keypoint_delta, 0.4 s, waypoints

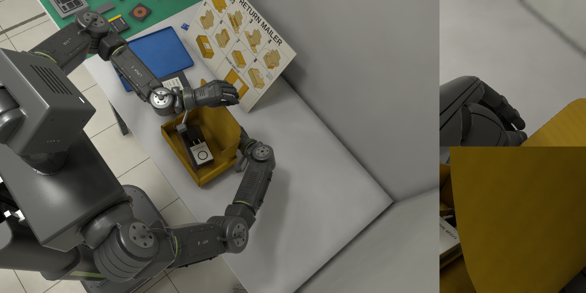R 139 1137 478, -29 92 26, -49 -38 79, 36, tips 12 15 104, 18 63 106, 3 63 105, -11 64 102, -23 66 92. L 134 877 485, 85 51 12, -50 86 -7, 1, tips 13 -33 104, 18 -47 106, 3 -47 105, -11 -47 102, -23 -49 92. Base. Camera 1934, 10 93 36, 99 -11 0

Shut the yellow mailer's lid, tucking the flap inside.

R499500501503501495499499502t500500500i500500500m500499500r500500500l500500500 L444540468527448506520435504t500501500i500499500m500501501r500499500l500500500 B500500500
